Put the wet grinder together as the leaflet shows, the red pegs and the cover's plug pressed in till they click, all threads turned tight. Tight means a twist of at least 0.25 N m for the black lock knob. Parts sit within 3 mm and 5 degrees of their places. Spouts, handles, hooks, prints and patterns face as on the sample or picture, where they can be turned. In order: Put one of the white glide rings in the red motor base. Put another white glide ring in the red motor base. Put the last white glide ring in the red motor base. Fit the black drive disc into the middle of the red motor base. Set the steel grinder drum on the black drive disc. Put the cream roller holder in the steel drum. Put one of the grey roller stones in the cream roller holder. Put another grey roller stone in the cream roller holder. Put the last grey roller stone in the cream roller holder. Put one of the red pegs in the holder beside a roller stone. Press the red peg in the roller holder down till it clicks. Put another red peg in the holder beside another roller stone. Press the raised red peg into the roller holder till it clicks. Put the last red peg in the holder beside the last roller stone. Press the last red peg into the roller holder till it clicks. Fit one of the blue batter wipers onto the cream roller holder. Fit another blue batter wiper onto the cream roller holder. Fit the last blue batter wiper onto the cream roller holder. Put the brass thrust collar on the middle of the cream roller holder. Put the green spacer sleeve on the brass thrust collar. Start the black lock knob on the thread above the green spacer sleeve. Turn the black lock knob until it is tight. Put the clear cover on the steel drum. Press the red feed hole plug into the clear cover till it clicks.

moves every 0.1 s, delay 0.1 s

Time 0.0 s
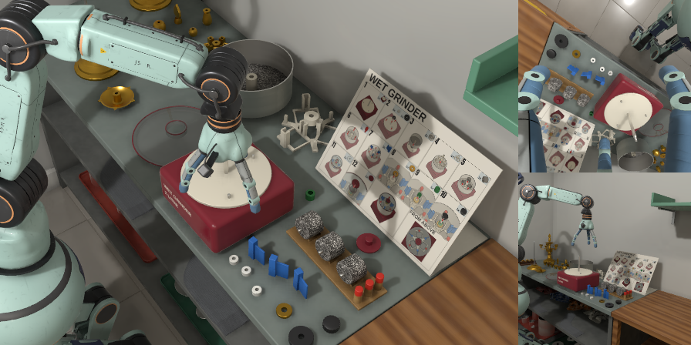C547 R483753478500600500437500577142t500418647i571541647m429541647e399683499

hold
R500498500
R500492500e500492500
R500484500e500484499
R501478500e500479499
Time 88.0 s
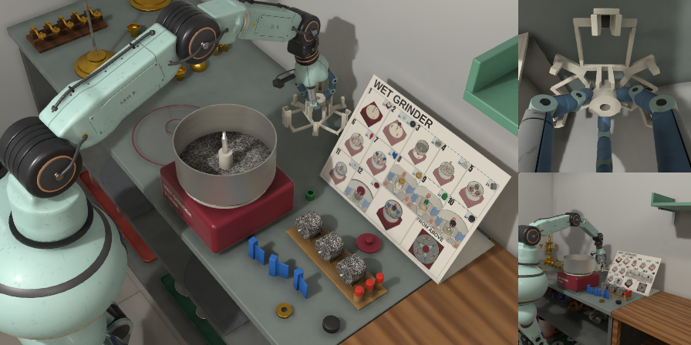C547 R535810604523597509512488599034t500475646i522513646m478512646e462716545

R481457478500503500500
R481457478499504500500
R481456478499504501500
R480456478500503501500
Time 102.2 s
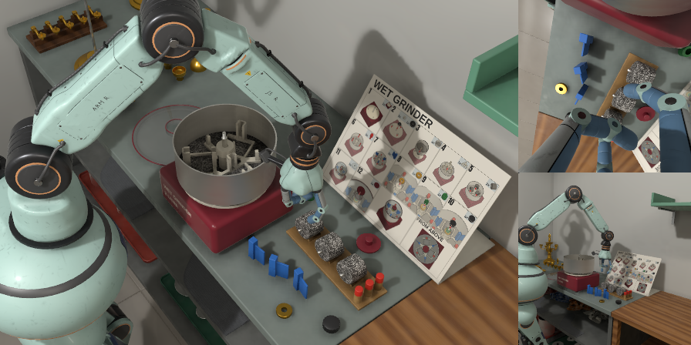C547 R516801502493600496588508546051t500528603i531518646m469518647e461678498

R469457503500506501500
R469457504500506501500
R469457504500505501500
R468458505500505501500
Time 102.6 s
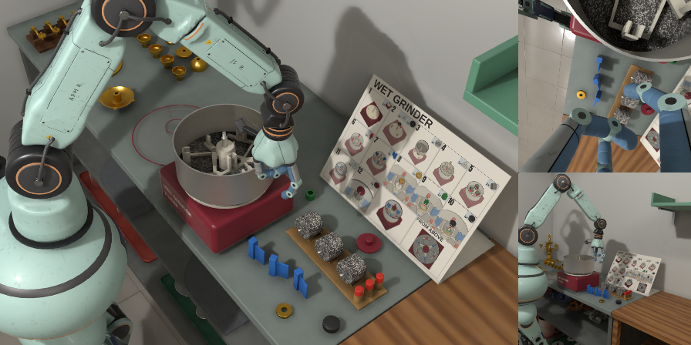C547 R503782504493600497592508538051t500528603i531518646m469518647e443663497

R465461509500506501500
R463467514500507501500
R461477523500508501500
R461489531500507501500
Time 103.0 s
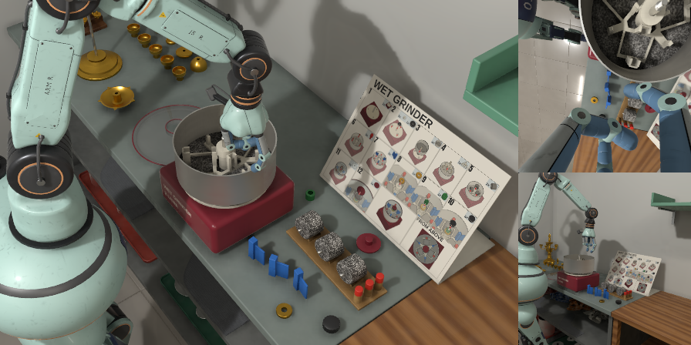C547 R487766509493600498595508529051t500528603i531518646m469518647e423654495

R463502536500507501500
R466511539500507501500
R469517540500506501500
R472520539501505501500
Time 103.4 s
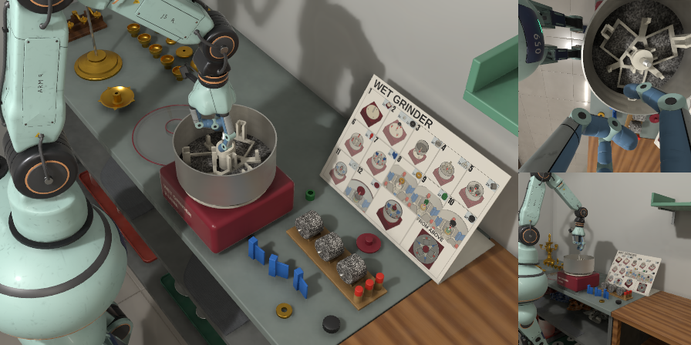C547 R471767525492600497598508519051t500528603i531518646m469518647e413652496

R474522535501505501500
R479522529501505500500
R488520518501504500500
R496516508
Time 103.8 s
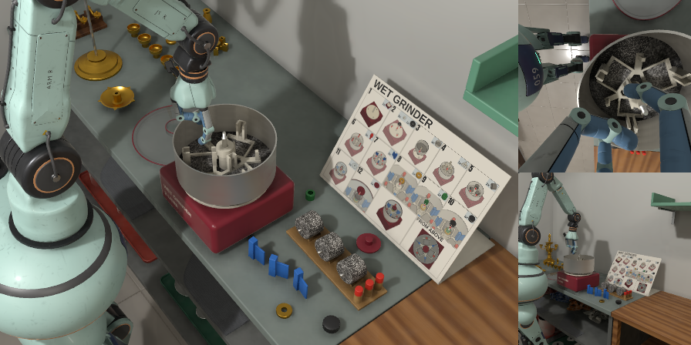C547 R461776539492600498599508512051t500528603i531518646m469518647e415653501

R500509502
hold
hold
hold
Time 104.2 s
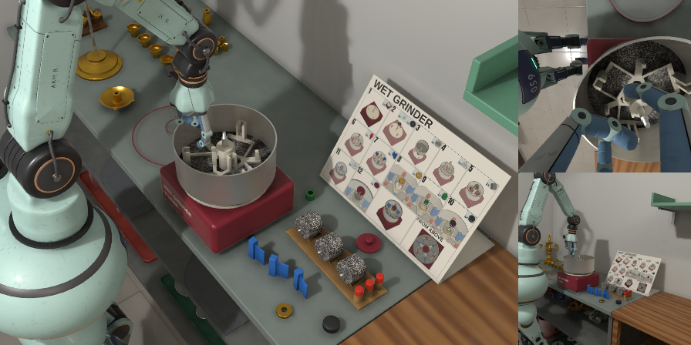C547 R460780540491600499599509511051t500528603i531518646m469518647e418654503

R506495496
R514490492500498500500
R523485488500496500500
R531482485500495500500
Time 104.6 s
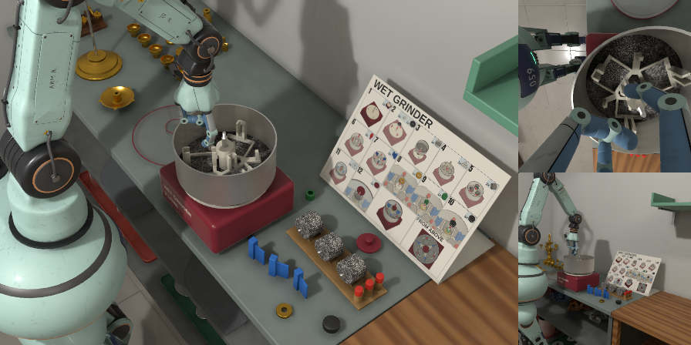C547 R465777538491600499599509513051t500528603i531518646m469518647e418654502

R538484481500494500500
R542488478499494500500
R543494477499493500500
R544500477500493500500
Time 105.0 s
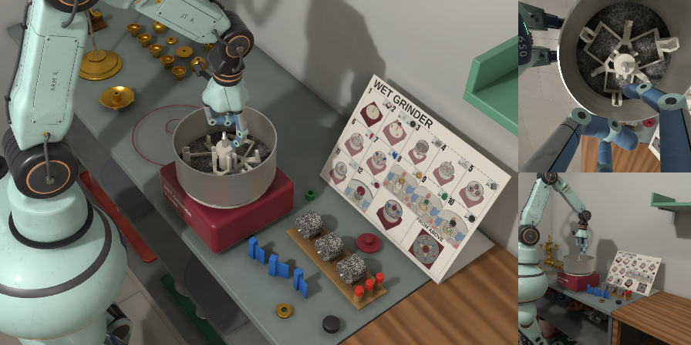C547 R481770529491600498597509522051t500528603i531518646m469518647e422655501

R543508478500493499500
R543514478499493499500
R541519479499494499500
R539523480500494499500
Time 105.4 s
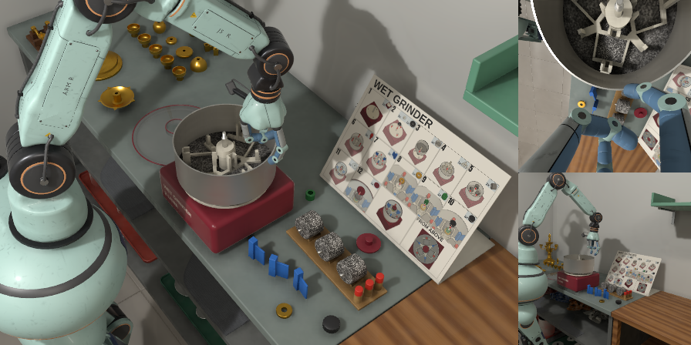C547 R500774519491600497594509532051t500528603i531518646m469518647e435660501

R538525480500494499500
R538525480499494499500
R538525481499494499500
R538526481500494499500
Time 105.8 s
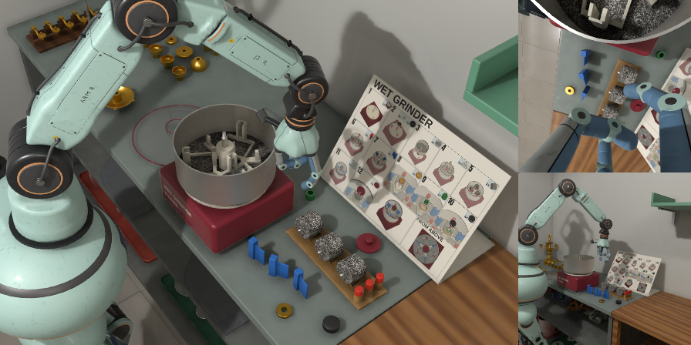C547 R517785509491600496591509540051t500528603i531518646m469518647e451669500

R537528482500494499500
R533531483500494499500
R524538487500494499500
R515544493500494499500
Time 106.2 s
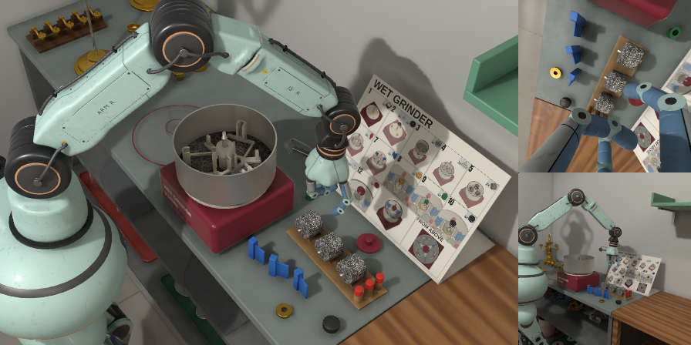C547 R532798501492600496587509549051t500528603i531518646m469518647e465682498

R507544497500494500500
R502538500500495499500
R499528501
R499518500
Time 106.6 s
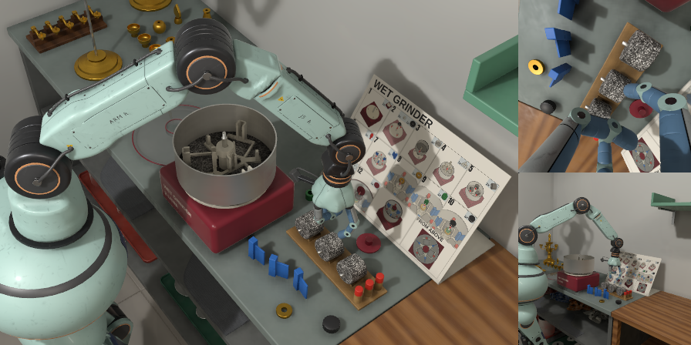C547 R535816500492600495583509555051t500528603i531518646m469518647e474694498

R500508500500500500500
hold
hold
hold
Ri508504500m492504500
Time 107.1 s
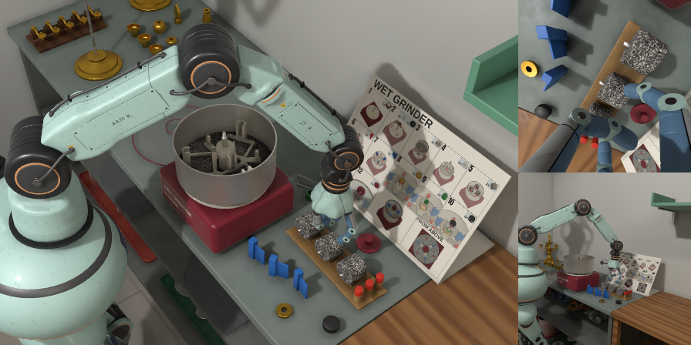C547 R535820500492600495583509555051t500528603i531518646m469518647e476697498

hold
hold
hold
Ri501501500
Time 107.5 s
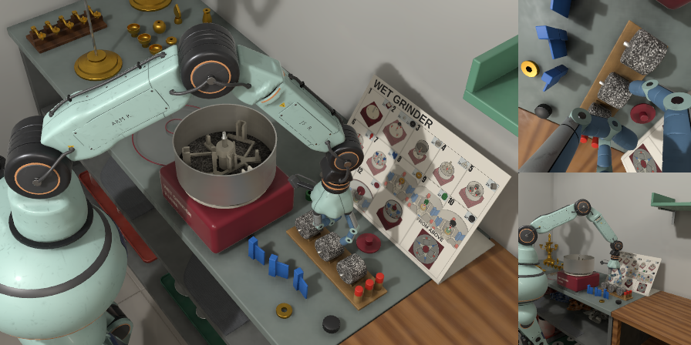C547 R535820500492600495583509555062t500528603i539522646m461522647e476697498

hold
hold
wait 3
R499508500500502500500
R499515499500503500500
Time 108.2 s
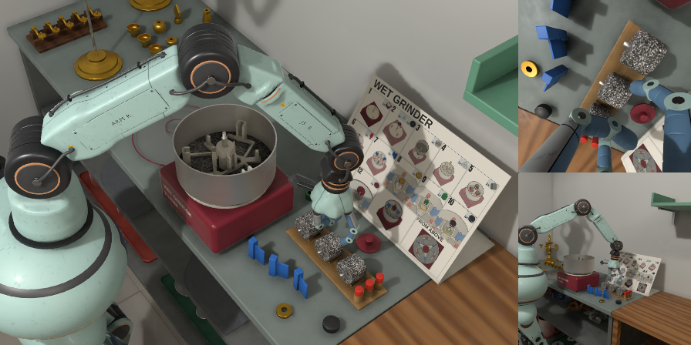C547 R535820500493600495583509555062t500528603i539522646m461522647e476697498

R500517499500502500500
R500517500500502500500
R500517500
R500517500
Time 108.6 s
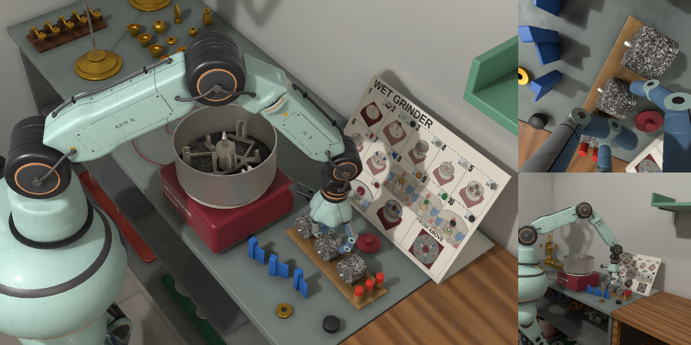C547 R534827500492600496585509552063t500528603i539522646m461522647e478701498

R500515500
R500513500
R500508500
Rm498501500
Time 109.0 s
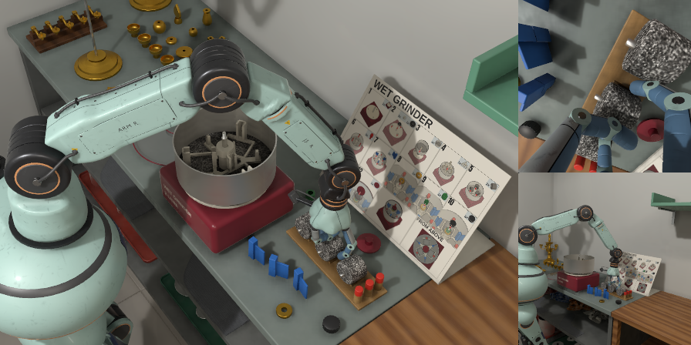C547 R535833500493600495585508552061t500528603i539522646m463522647e480705498

Rm496502500
Ri502500501m495503500
Rm493503500
Ri504500501m492503500
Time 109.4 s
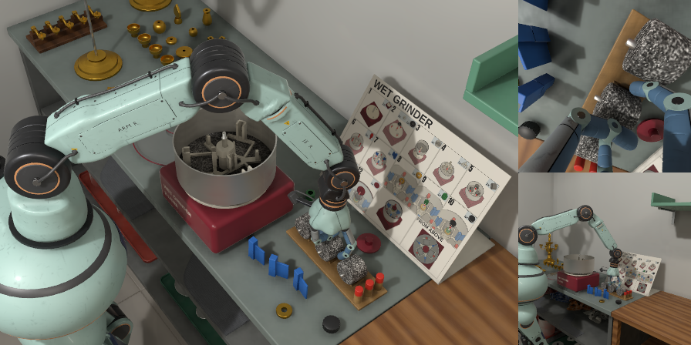C547 R534833500493600496585508552061t500528603i538523647m462522646e480705498

Rm491502500
Ri491492500m506494501
Ri490491500m508493501
Ri492493500m507494501
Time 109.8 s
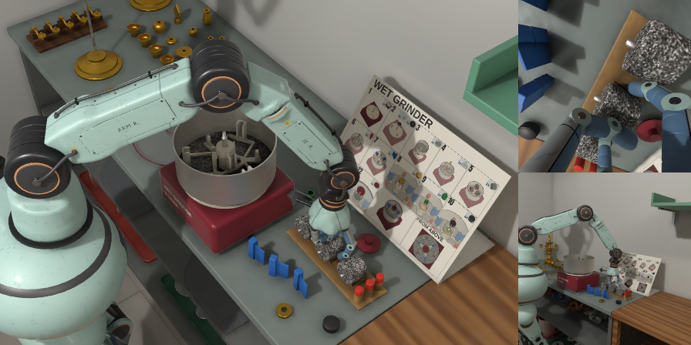C547 R534833500493600496585508552057t500528603i535519647m464521647e480705498

Ri495496500
Ri493497500m504498500
Ri493496499m504497500
Ri492495499m505496500
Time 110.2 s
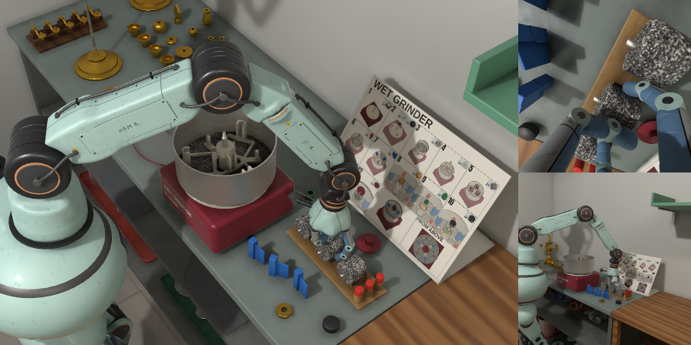C547 R534834500493600496585509552053t500528603i533516648m465518648e481706498

Rm506496500
hold
hold
hold
R500494499
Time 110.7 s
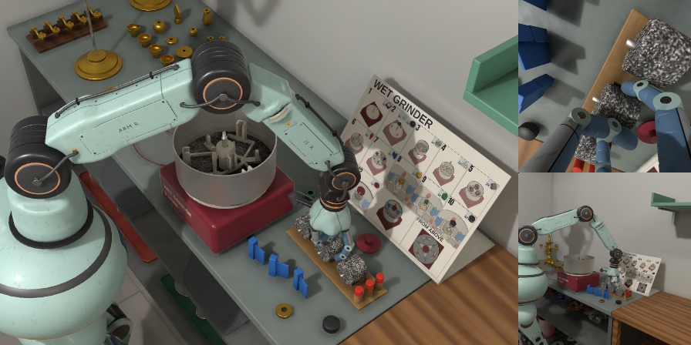C547 R535834500492600496585509552052t500528603i532514648m465516649e481706498

R499487499
R500484500
R500486500
R500493500m504498500
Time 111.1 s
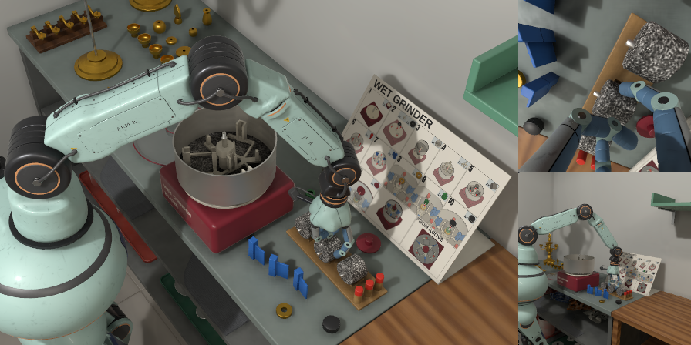C547 R534829500492600496585509552047t500528603i529512648m468514649e479703498

hold
hold
Ri508508499m494507498
Rm494507498
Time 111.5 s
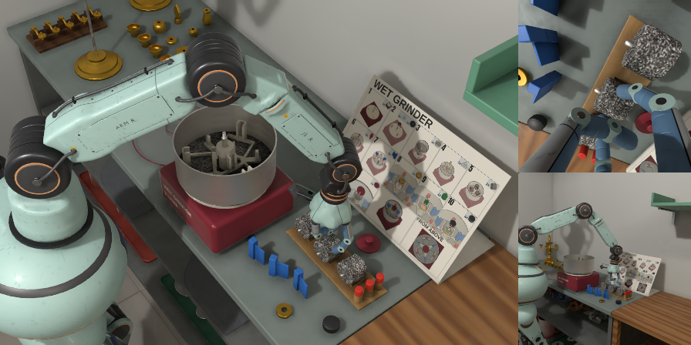C547 R534828500492600496585509552042t500528603i526511647m472513649e479702498

Ri509508500m493507499
Ri507505500m494504499
hold
hold
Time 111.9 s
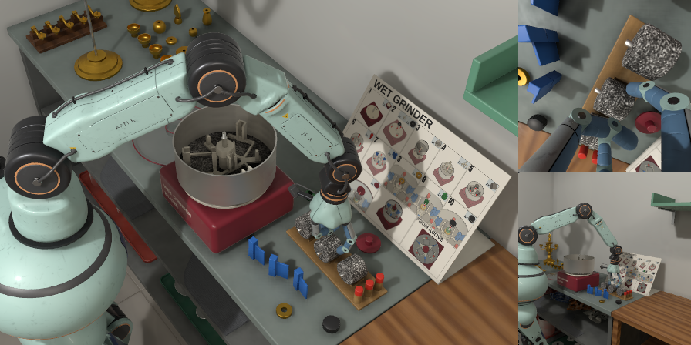C547 R534828500492600496585509552058t500528603i536520647m464521647e479702498

hold
hold
hold
R500494500500501500500
R500490500499504499500
